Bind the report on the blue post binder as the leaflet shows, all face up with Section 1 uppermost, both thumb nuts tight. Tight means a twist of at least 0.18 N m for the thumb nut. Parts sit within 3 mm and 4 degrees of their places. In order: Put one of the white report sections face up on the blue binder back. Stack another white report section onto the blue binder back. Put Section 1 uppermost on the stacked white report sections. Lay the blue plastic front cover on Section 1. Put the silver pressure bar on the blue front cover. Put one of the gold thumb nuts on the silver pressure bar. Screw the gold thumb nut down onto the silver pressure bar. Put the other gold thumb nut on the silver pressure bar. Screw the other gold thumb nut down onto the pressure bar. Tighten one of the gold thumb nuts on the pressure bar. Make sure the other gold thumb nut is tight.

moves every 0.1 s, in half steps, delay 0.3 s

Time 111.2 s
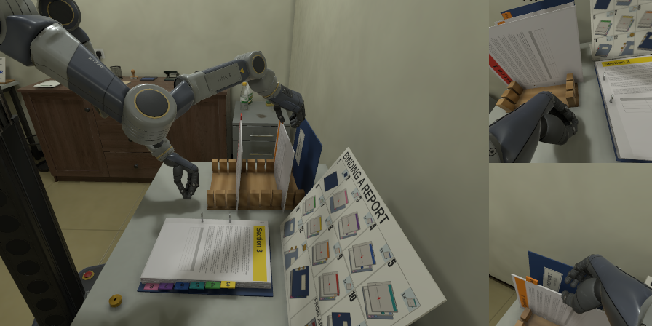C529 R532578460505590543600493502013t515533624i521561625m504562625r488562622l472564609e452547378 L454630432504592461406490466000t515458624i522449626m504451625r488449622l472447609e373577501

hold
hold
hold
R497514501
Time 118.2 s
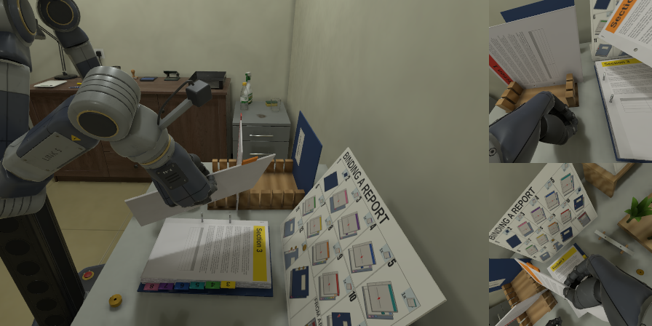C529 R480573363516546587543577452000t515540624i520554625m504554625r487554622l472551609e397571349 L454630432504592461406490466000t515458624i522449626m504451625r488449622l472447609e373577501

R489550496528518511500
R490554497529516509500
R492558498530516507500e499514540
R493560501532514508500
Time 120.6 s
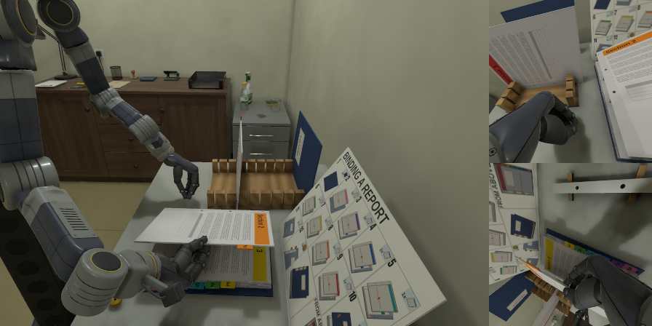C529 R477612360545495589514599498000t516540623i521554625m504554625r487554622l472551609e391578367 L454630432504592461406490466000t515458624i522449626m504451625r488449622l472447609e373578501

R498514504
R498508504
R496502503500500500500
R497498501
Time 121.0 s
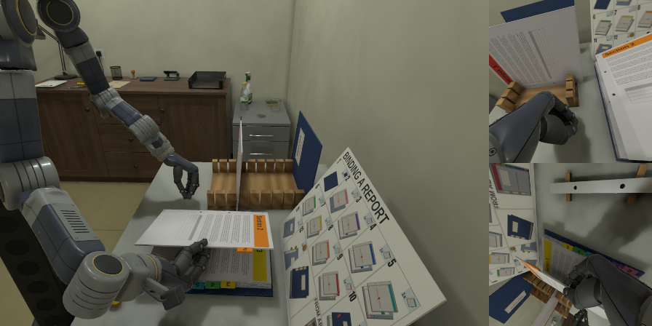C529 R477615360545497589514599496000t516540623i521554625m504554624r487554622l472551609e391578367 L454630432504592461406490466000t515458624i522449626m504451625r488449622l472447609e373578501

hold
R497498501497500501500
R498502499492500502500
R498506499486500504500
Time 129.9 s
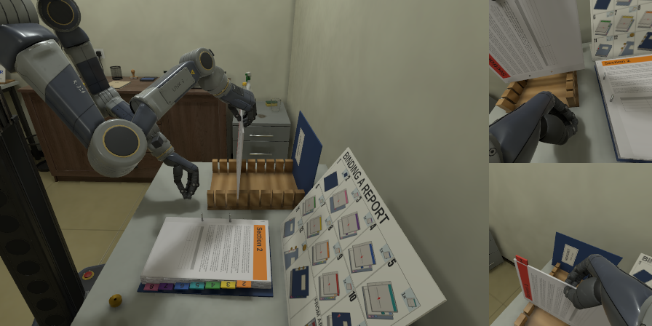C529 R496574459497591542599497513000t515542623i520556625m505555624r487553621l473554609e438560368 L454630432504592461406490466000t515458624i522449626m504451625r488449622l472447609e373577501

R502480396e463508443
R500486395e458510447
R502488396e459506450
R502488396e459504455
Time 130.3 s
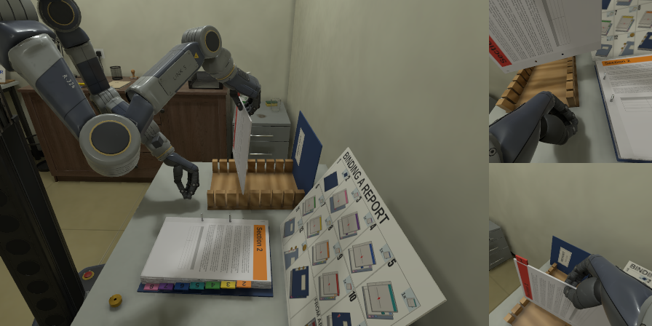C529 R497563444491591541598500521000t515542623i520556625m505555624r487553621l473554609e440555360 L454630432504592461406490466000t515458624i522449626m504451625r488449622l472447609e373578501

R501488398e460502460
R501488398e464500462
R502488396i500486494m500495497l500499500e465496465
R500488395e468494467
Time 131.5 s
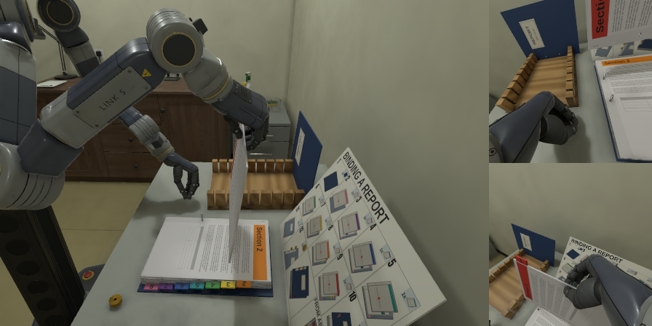C529 R497557380491589545599506508000t515542623i521556625m505555624r487553621l473553609e415556336 L454630432504592461406490466000t515458624i522449626m504451625r488449622l472447609e373577501

R480498482507532517500
R480498482507532517500
R479500484508530515500
R479504484509530516500t501519491r501499500
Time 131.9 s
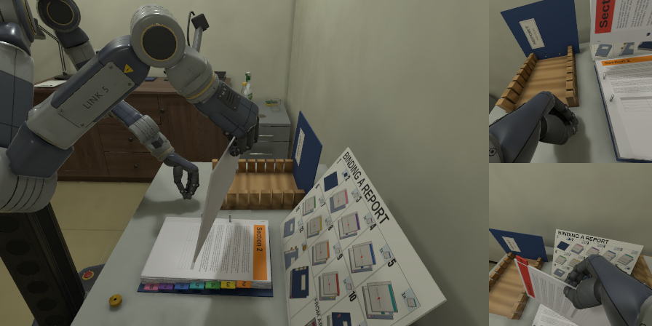C529 R493557376492585552597518485000t515542623i521556625m505555624r487553621l473553609e412558336 L454630432504592461407490466000t515458624i522449626m504451625r488449622l472447609e373578501

R480506482511530517500
R480506482512530516500
R481510485514530517500e485508503
R481512485514528517500
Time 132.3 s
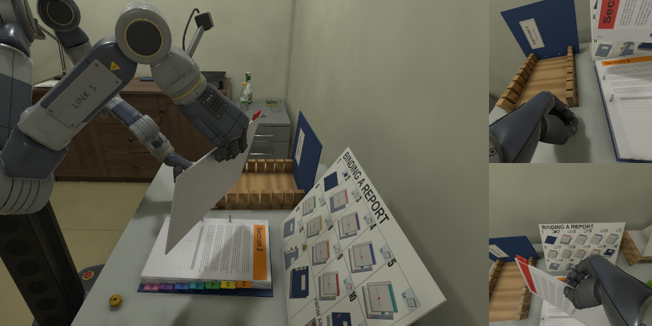C529 R489558372495580559588532464000t515542623i521555625m505555624r488554622l473553609e410559337 L454630432504592461406490466000t515458624i522449626m504451625r488449622l472447609e373578501

R481516485516528516500
R481518485517528514500
R481520485520526513500
R483520486520526513500
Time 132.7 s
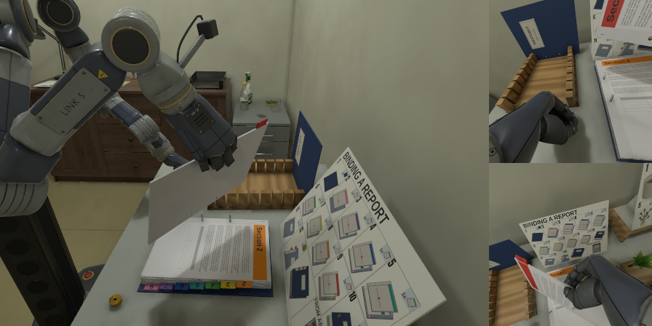C529 R486561369500573568573547450000t515542623i521555625m505555624r488554622l473553609e407561338 L454630432504592461406490466000t515458624i522449626m504451625r488449622l472447609e373577501

R483524486520526513500
R483528489523524512500
R483530489526524512500
R483532489526524512500
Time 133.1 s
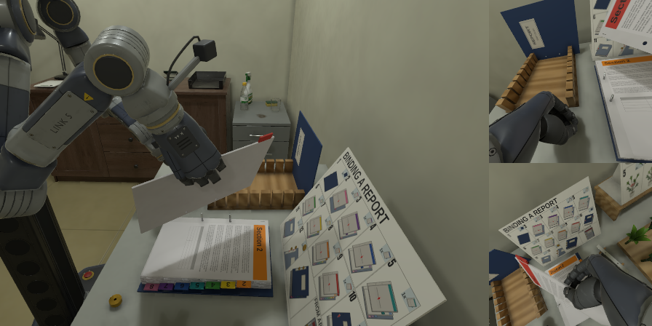C529 R482565366509562578556562444000t515541623i521555624m505555624r488554622l473553609e402566342 L454630432504592461406490466000t515458624i522449626m504451625r488449622l472447609e373577501

R485536490526522512500e474520531
R486540492526522510500t501521490i499488495m500496498e476518532
R486544492526520510500
R488548493529520509500
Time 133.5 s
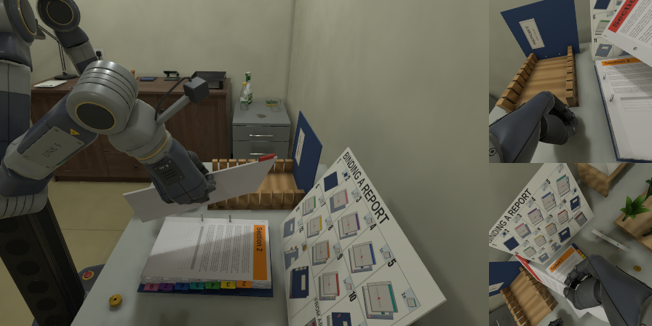C529 R480572363519547586539577449000t515541623i521555624m505555624r488554622l473553609e397571350 L454630432504592461406490466000t515458624i522449626m504451625r488449622l472447609e373577501

R489552494529518509500
R490554497529516509500
R491560495532516508500e497512539
R492564498533514507500
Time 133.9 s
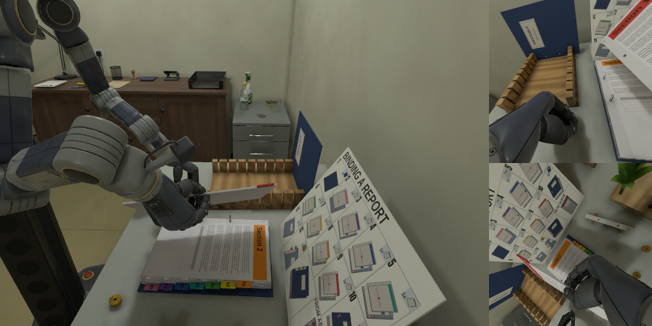C529 R478582361531529591526589462000t515541623i520555624m504555624r488554622l473553609e392575358 L454630432504592461406490466000t515458624i522449626m504451625r488449622l472447609e373577501

R495564502531512506500
R496560500529510505500e505504516
R495548502523508504500
R496532503517504502500
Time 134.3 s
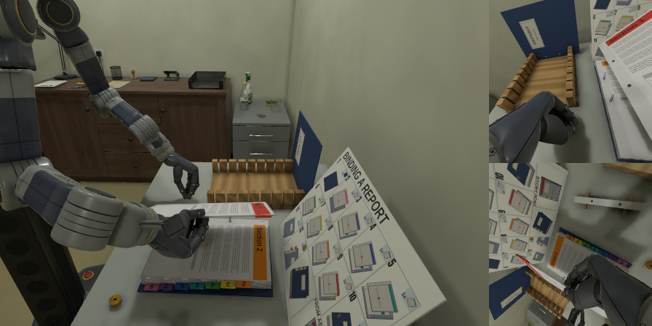C529 R477596361540509591517597483000t515541623i520555624m504555624r488554622l473553609e391578366 L454630432504592461406490466000t515458624i522449626m504451625r488449622l472447609e373577501

R497514501
hold
R497498501500502500500
hold
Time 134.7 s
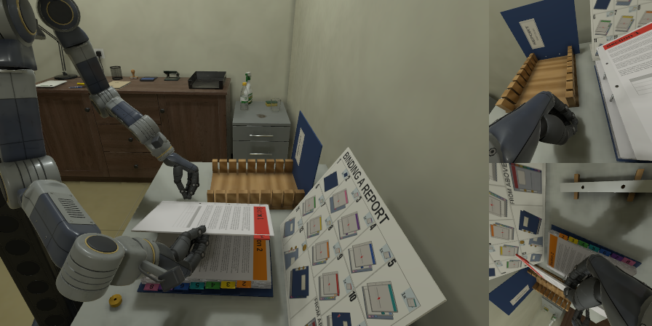C529 R477605360544496590515599498000t515541623i520555624m504555624r488554622l473553609e392578368 L454630432504592461406490466000t515458624i522449626m504451625r488449622l472447609e373577501

R499500502t503521490
R499510502503500499500
R499522502
R498526499504500497500
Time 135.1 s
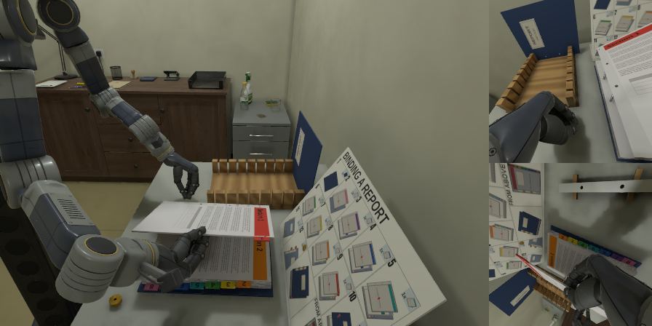C529 R477605360545496589515599497000t515541623i520555624m504555624r488554622l473553609e392578369 L454630432504592461406490466000t515458624i522449626m504451625r488449622l472447609e373577501

R498524499
R497514501503500499500
hold
hold
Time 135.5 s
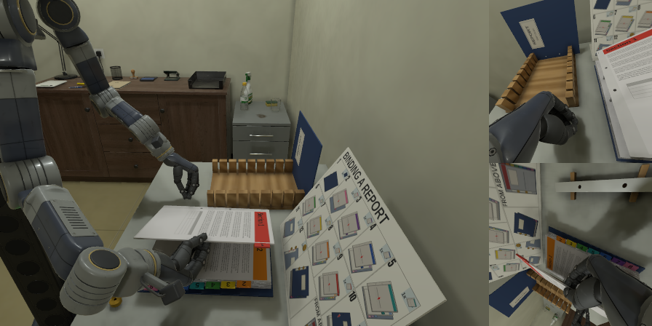C529 R477610360545493589516599499000t515541623i520555624m504555624r488554622l473553609e392578368 L454630432504592461406490466000t515458624i522449626m504451625r488449622l472447609e373577501

R497504501500500500500
R499512502
R498516504498500499500
R498514504496500498500t503522490m500496499
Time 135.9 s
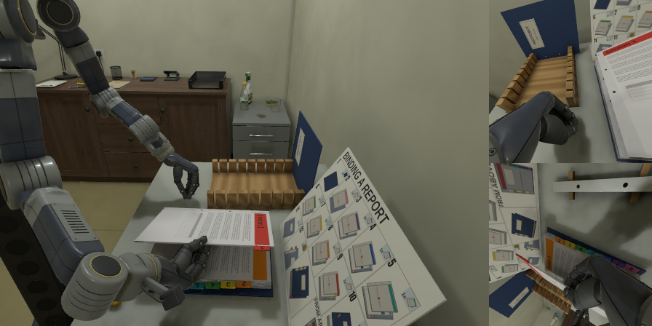C529 R477612360544493589516599500000t515541623i520555624m504555624r488554622l473553609e392578368 L454630432504592461406490466000t515458624i522449626m504451625r488449622l472447609e373577501

R496508503
hold
R497498501500500500500
hold
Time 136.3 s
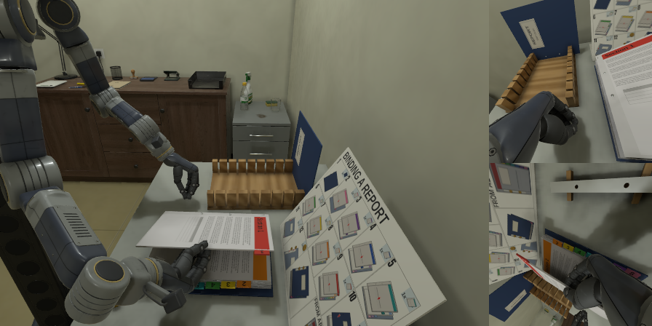C529 R477615360544494589516599498000t515541623i520555624m504555624r488554622l473553609e392578368 L454630432504592461407490466000t515458624i522449626m504451625r488449622l472447609e373577501

R497498501497500501500
R497500501492500502500
R497504501485502506500
R497510501477502508500
R497514501470502509500
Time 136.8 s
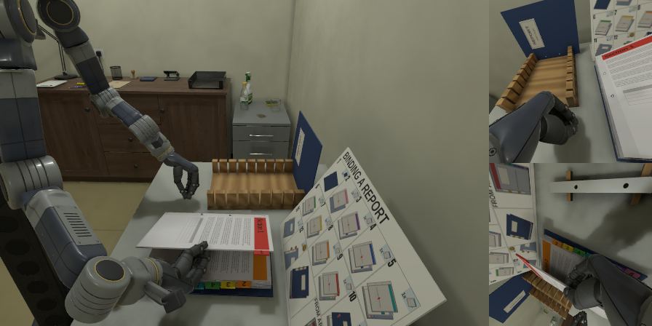C529 R477616360544496590516599497000t515541623i520555624m504555624r488554622l473553609e392578368 L454630432504592461407490466000t515458624i522449626m504451625r488449622l472447609e373577501

R498516499468504512500t503522490i500486495m500495499l500499500
R496518498468504512500
R497524496467504510500
R499530497470502509500t501517493i499489496m500496498
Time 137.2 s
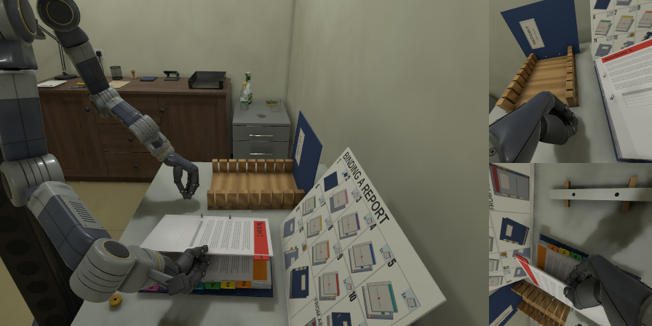C529 R477619360545513588510597480000t515541623i520555625m504555624r488554622l473553609e391579372 L454630432504592461406490466000t515458624i522449626m504451625r488449622l472447609e373577501

R498526499477502508500t500506498i499496498m500499499r500499500
R498518499483502507500t499499500i499500500m500501500r500501500l500501500
R498508499t499497500i500501499m500503500r500503500l500502500
Rt499496500i500502499m500504500r500505500
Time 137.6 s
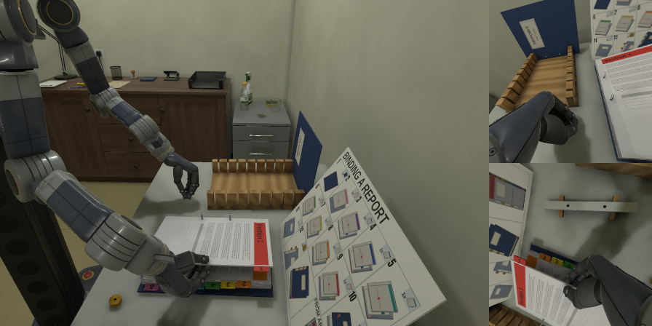C529 R477627359545540580500589455000t516542623i522556626m504555625r488554622l472554609e389580377 L454630432504592461406490466000t515458624i522449626m504451625r488449622l472447609e373577501

Rt500496500i500503499m500505500r500505500l500502500
Rt500497500m500505500r500505500l500503500
R496500498i500502500m500505501r500505501
R497496480r500506501
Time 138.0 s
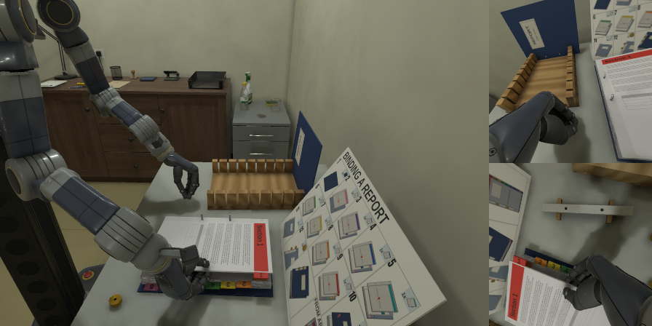C529 R477629359545545577498587450003t516539623i522558625m504556625r488555622l473556610e389580378 L454630432504592461406490466000t515458624i522449626m504451625r488449622l472447609e373577501

R498486462498498499500r500506502
R501466464496494495500i500499500m500499500r500501501
R504448477493490492500r500499500l500501499
R507426499490482490500t500498501m500499500r500500499l500505500
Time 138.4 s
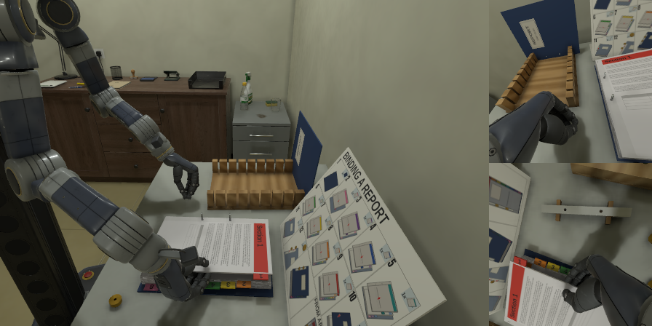C529 R477628357545545577498587450010t516536623i522562625m504562625r488560622l472559610e390580376 L454630432504592461406490466000t515458624i522449626m504451625r488449622l472447609e373577501

R512406516487476486500t499497501l500505500e502498480
R514398524485474482500i499500500r499501500e502496476
R514396524485474482500t500498501r499500500
R514394524484472484500
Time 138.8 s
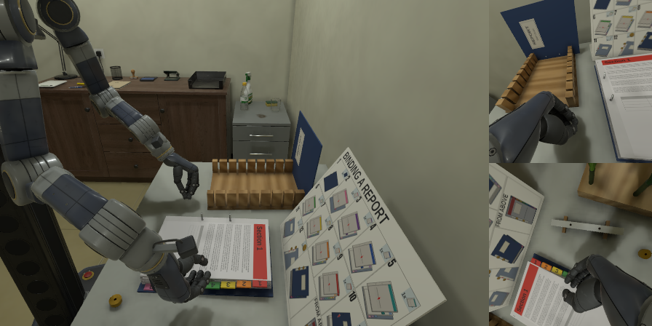C529 R478617352541547578507584446010t516536623i522561625m504561625r488561622l472560609e391579372 L454630432504592461406490466000t515458624i522449626m504451625r488449622l472447609e373577501

R515394522484472484500
R517398527485472482500m500501500
R520404534485472482500
R529416543485472482500e537476449
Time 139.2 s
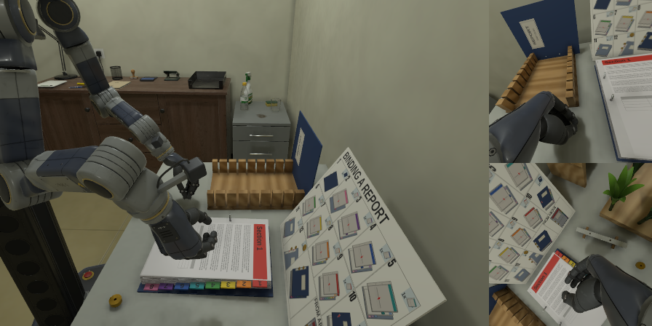C529 R482592357529554579531572438013t515533625i521561625m504561625r487562622l473564609e394577363 L454630432504592461406490466000t515458624i522449626m504451625r488449622l472447609e373577501

R535426553485472482500
R542440566485472482500
R547454576486474483500
R553470583486476483500
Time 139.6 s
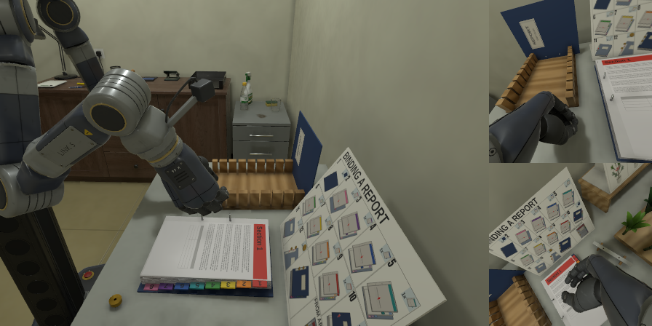C529 R486574364521560577550561439014t515533625i521561625m504562625r487562622l473564609e400574355 L454630432504592461406490466000t515458624i522449626m504451625r488449622l472447609e373578501

R557482588485476485500
R558490591487476486500e557474497
R556496590487478486500e555474503
R556498590488480484500e558474511
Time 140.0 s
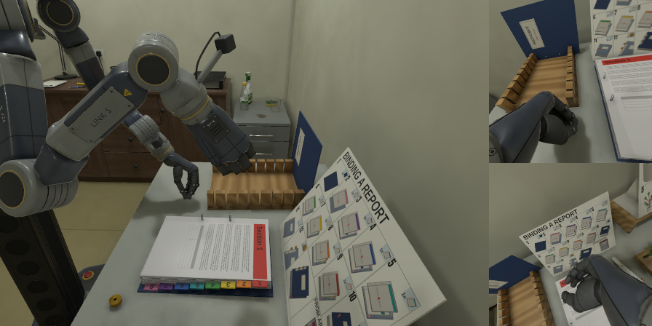C529 R499564382512568572571545446014t515533625i521561625m504562625r487562622l473564609e415567350 L454630432504592461407490466000t515458624i522449626m504451625r488449622l472447609e373578501

R558498591488480484500
R557498592487480486500
R558498591487480486500
R558498591487478486500
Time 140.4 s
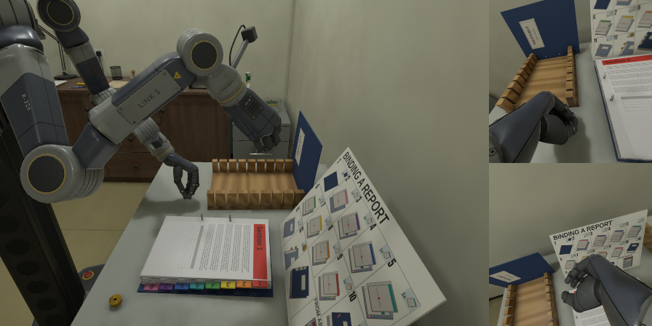C529 R512563402507574567584532456014t515533625i521561625m504562625r487562622l473564609e429560352 L454630432504592461407490466000t515458624i522449626m504451625r488449622l472447609e373578501

R556498590486478483500e560458537
R556498590486480483500e558456543
R559498589487480486500e556456556
R558498591487480486500e552454563
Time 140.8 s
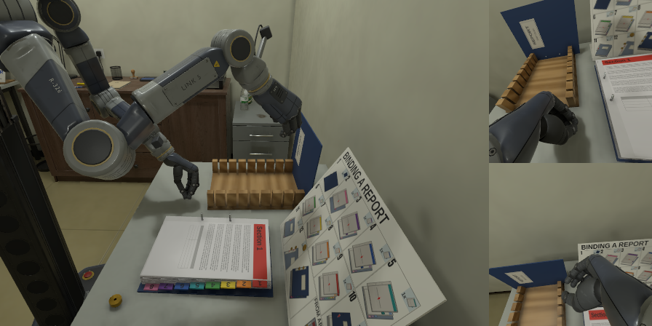C529 R524563420504579561592521467014t515533625i521561625m504562625r487562622l473564609e439554358 L454630432504592461407490466000t515458624i522449626m504451625r488449622l472447609e373578501

R557500588488480484500e546452566
R551508578487480486500
R542518566489484487500
R534528555491486488500
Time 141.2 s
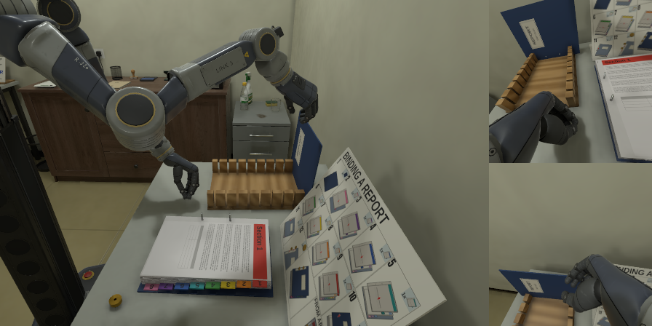C529 R537563440503585553598508481014t515533625i521561625m504562625r487562622l473564609e452544369 L454630432504592461407490466000t515458624i522449626m504451625r488449622l472447609e373578501

R529536543492486489500
R522534530493490492500
R515530519494492494500
R507516508
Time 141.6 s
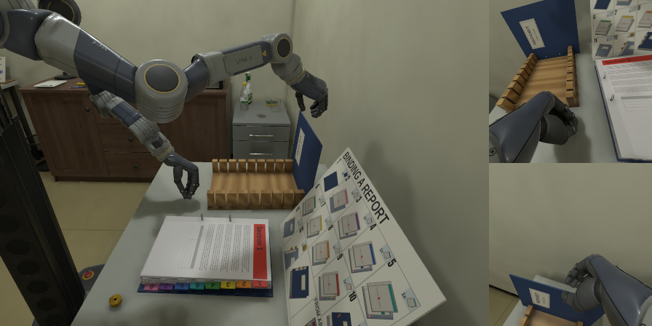C529 R547567456504589546600498496014t515533625i521561625m504562625r487562622l473564609e458536383 L454630432504592461407490466000t515458624i522449626m504451625r488449622l472447609e373578501

hold
hold
hold
hold
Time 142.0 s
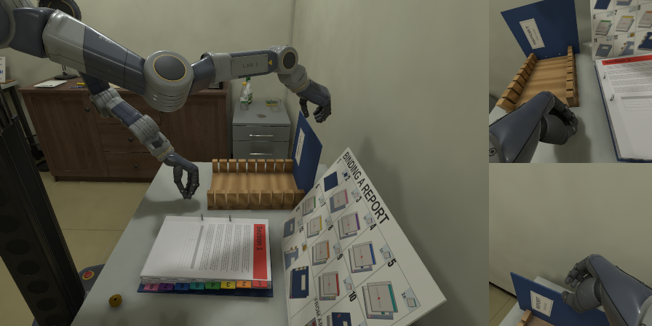C529 R551573461505591542600494503014t515533625i521561625m504562625r487562622l473564609e459534391 L454630432504592461406490466000t515458624i522449626m504451625r488449622l472447609e373578501

hold
R496500500
hold
hold
hold
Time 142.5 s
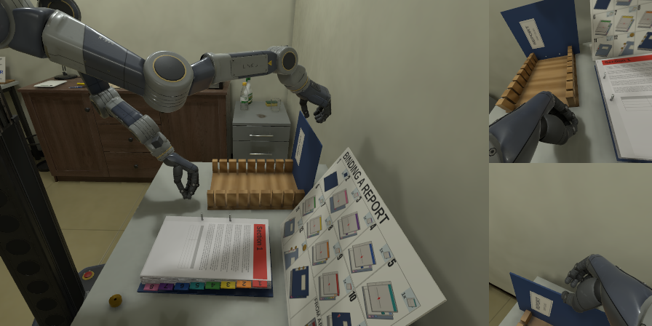C529 R551573461505590542600494502014t515533625i521561625m504562625r487562622l473564609e459534391 L454630432504592461406490466000t515458624i522449626m504451625r488449622l472447609e373578501

R496514500
R494528499
R494534499
R496532500t500504500i500497500m500496500r500496500l500496500
R494524499t500505499i500499500m500499500
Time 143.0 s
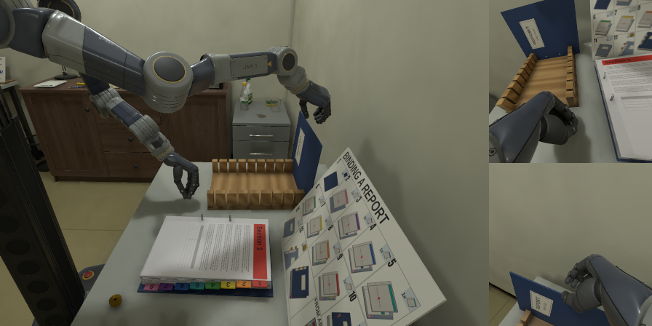C529 R551575461505590542600494502014t515533625i521561625m504562625r487562622l473564609e458535391 L454630432504592461406490466000t515458624i522449626m504451625r488449622l472447609e373578501

R493516501t501513496i500495499m500497499
R491514500t500504499i500499500
R491512500t501510497i500495499m500496499r500497500l500498500
Rt501516493i500490496m500495498r500496500l500496500
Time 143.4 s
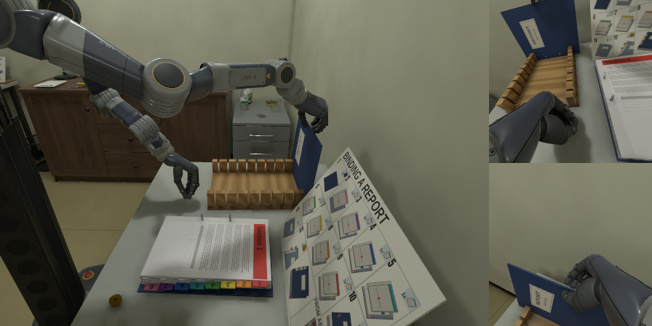C529 R550582461505590542600494502009t515536624i521559625m504560625r487559622l472561609e457538392 L454630432504592461406490466000t515458624i522449626m504451625r488449622l472447609e373578501

Rt502518492i499489495m500495498l500497500
Ri499489495r501495498
Rt502517492m501495498r501495498l500498499
Rt502518492i500488496m501494498
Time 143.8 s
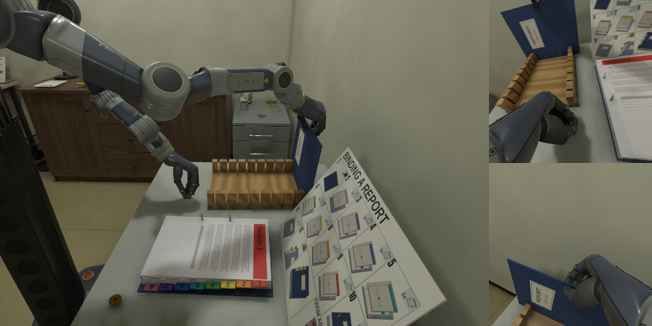C529 R549584461505590542600493502000t516543622i521557625m504557624r487557622l472558609e456539391 L454630432504592461406490466000t515458624i522449626m504451625r488449622l472447609e373578501

hold
Rt502519491l501499500
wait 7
R497496501
R497478501500498500500
R500454500499494502500
R504430500498488504500
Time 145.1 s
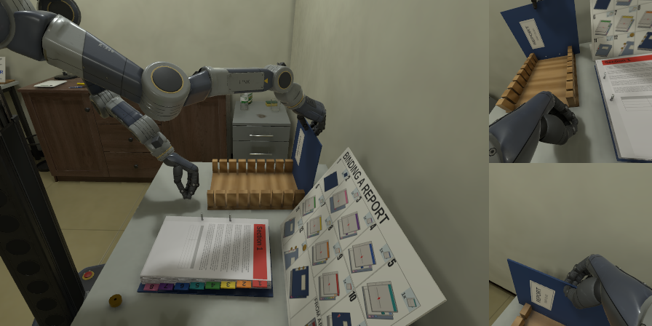C529 R549584461505590542600493503000t516543622i521556625m505556624r487555622l473556609e456539391 L454630432504592461406490466000t515458624i522449626m504451625r488449622l472447609e373578501

R503418499499484506500i499487494m500494497
R495412497501480507500e519448503
R483418493501480507500e516454491
R458436486500488504500
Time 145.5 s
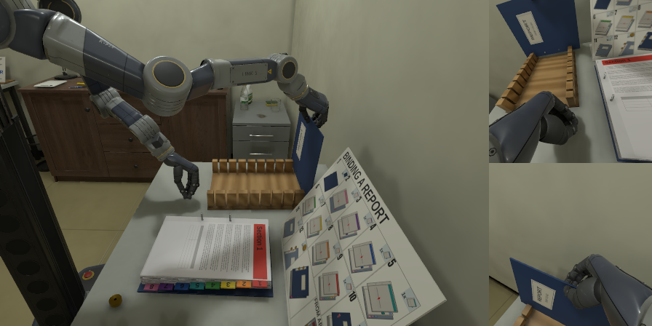C529 R550574461500591542599496509000t516543622i521557625m505556624r488554622l473555609e459533392 L454630432504592461406490466000t515458624i522449626m504451625r488449622l472447609e373578501

R430458478499494502500
R412472470
R405476466501500503500
R404480459502504505500
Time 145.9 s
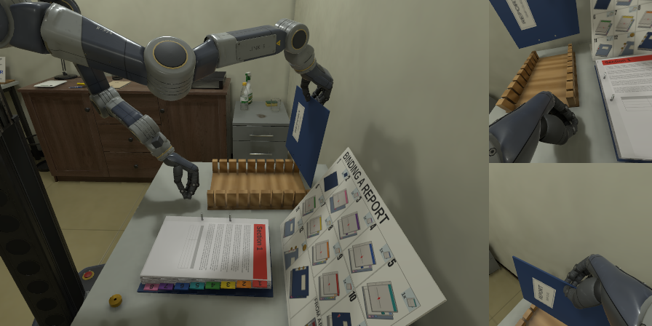C529 R546559459492591542598500520000t517543622i521557625m504555624r488554621l473555609e461529387 L454630432504592461407490466000t515458624i522449626m504451625r488449622l472447609e373578501

R408484452501508507500e467538439
R420490438503516511500e467532443
R434496425506522515500e462532448
R447502421506526519500e463530455
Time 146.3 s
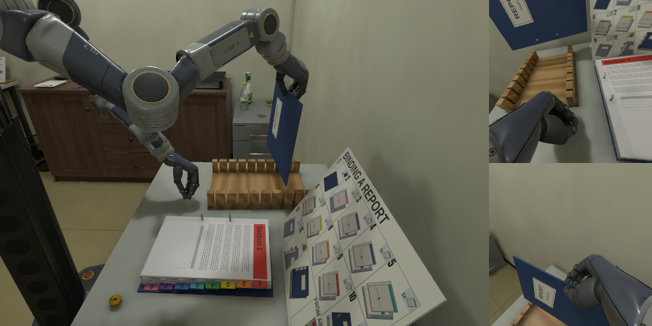C529 R523554450491590542598501519000t517543622i521557625m504555624r488554621l473555609e453541368 L454630432504592461406490466000t515458624i522449626m504451625r488449622l472447609e373578501

R458504418506530522500e464526462
R464504419507530520500e464524466
R464506419507530520500e463522468
R464506419507530520500e462522470
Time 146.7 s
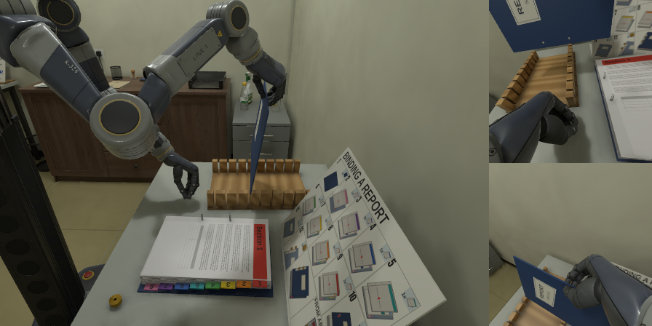C529 R510553434489587547599512501000t517543622i521557625m504555624r488553621l473555609e444549357 L454630432504592461406490466000t515458624i522449626m504451625r488449622l472447609e373578501

R464506419507530520500e462520474
R466508420507530520500t501521491r500499500e460522478
R467510423510530519500e459522480
R468512425513530518500
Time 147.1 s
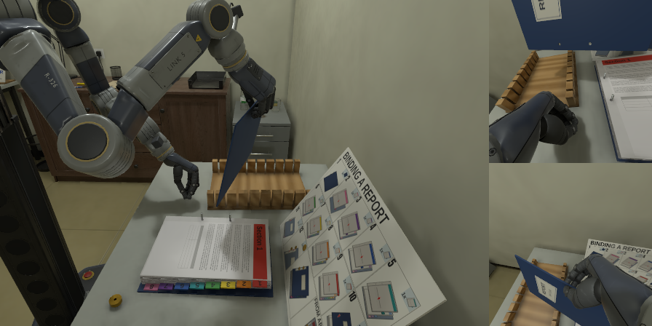C529 R503554418489583554595524483000t517543623i521556624m504555624r488553621l473555609e437553352 L454630432504592461406490466000t515458624i522449626m504451625r488449622l472447609e373577501

R469514428513530518500
R468516433513528518500t501521490r500497499
R467516434515528518500
R468518437516528516500
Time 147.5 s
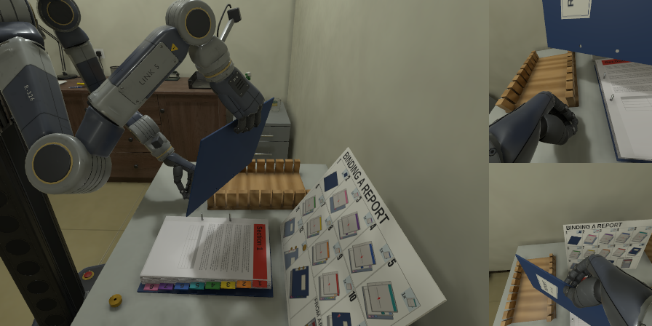C529 R496556401491577563585539464000t516543623i521556624m504555624r487554622l473555609e427558347 L454630432504592461406490466000t515458624i522449626m504451625r488449622l472447609e373578501

R472520439517528514500
R473520442517526514500e457520504
R472522443520526513500t501522489i499487495m500495498e458518507
R472524446520526513500e459520512
